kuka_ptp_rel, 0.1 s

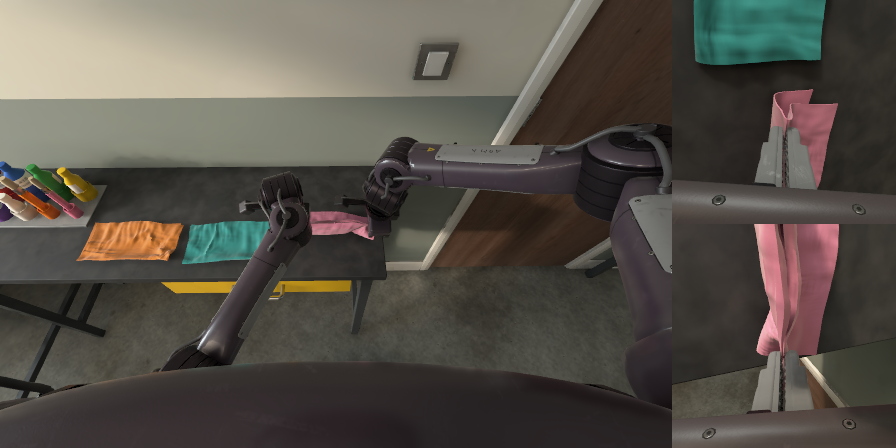R joints 81 25 -111 85 -57 -19 58, 536 -97 922, 26 0 -97, 97 1 26, 2. L joints 12 -2 -26 88 43 -85 -107, 536 105 924, 26 0 -96, 96 1 26, 2. Torso joints 873. Base. Head 0 57. Camera 126 0 1570, 54 0 -84, 0 -100 0

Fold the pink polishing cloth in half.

R: PTP_REL {A1 -0.62, A2 0.86, A3 -0.76, A4 2.09, A5 1.71, A6 -2.97, A7 0.44}
R: GRIP(0.0)
L: PTP_REL {A1 -2.51, A2 -0.17, A3 0.24, A4 1.75, A5 -0.53, A6 2.76, A7 -0.13}
L: GRIP(0.0)
